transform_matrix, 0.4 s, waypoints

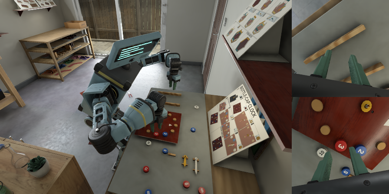R 411 -306 948, 0 -1 -100, 75 67 -1, 37. L 459 155 951, -1 1 -100, 69 -73 -1, 37. Base. Camera 512 -900 1606, -21 78 -59, 97 24 -3
right matrix: -0.667 0.745 -0.004 0.411 0.745 0.667 -0.013 -0.306 -0.007 -0.011 -1.000 0.948; gripper: 0.037
left matrix: 0.727 0.687 -0.007 0.459 0.687 -0.727 0.005 0.155 -0.002 -0.008 -1.000 0.951; gripper: 0.037
base: 0.000 0.000 0.000

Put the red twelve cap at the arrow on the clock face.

right matrix: -0.667 0.745 -0.006 0.412 0.745 0.667 -0.011 -0.308 -0.004 -0.012 -1.000 0.947
left matrix: 0.727 0.687 -0.008 0.460 0.687 -0.727 0.008 0.153 0.000 -0.012 -1.000 0.951
base: 0.016 -0.043 0.000
